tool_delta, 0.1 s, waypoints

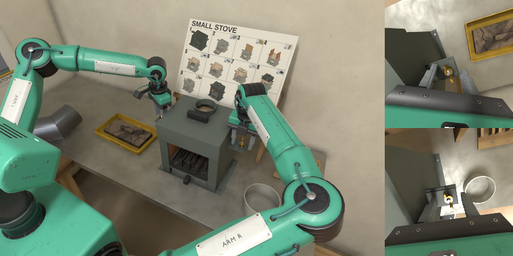R 176 617 599, 0 100 0, 89 0 -46, 52. L -131 616 758, -1 100 0, -55 0 84, 52. Camera 1581, 0 67 74, 100 1 0

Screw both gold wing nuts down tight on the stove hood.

R500499500500500500460 L500500500500500500460
